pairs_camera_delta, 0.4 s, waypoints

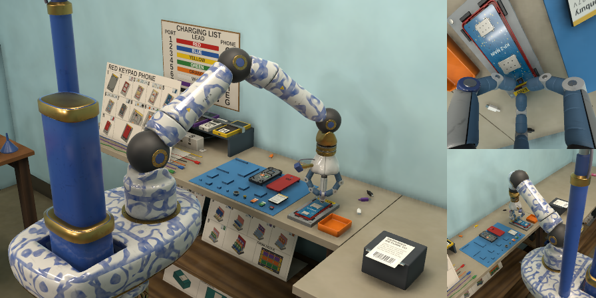R 306 148 1700, 0 92 39, 18 -39 90, 19, tips 0 -18 133, 15 9 132, -15 9 132. Base. Camera 838, 0 -92 -39

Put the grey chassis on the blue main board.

position x=-85 y=-59 z=+110 rotation rx=+0.0 ry=-16.0 rz=-7.1 grip=+30 thumb thumb_x=+0 thumb_y=-15 thumb_z=+1 index index_x=+13 index_y=+8 index_z=+1 middle middle_x=-13 middle_y=+8 middle_z=+1 | base forward=+0 left=+0 turn_left=+0.0
